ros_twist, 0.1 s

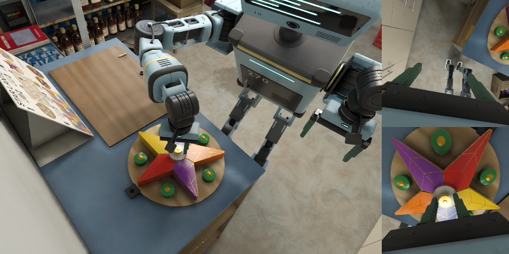R 554 -101 73, 0 0 -100, 55 -83 0, 37. L 377 251 238, 0 0 -100, 0 -100 0, 110. Base. Camera 934 151 784, -53 -30 -79, -59 80 9

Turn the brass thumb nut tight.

right_twist: {linear: {x: 0.000, y: 0.000, z: 0.000}, angular: {x: 0.01, y: -0.01, z: 0.08}}
right_gripper: {position: 0.037}
left_twist: {linear: {x: 0.000, y: 0.000, z: 0.000}, angular: {x: 0.00, y: 0.00, z: 0.00}}
left_gripper: {position: 0.110}
cmd_vel: {linear: {x: 0.000, y: 0.000}, angular: {z: 0.00}}
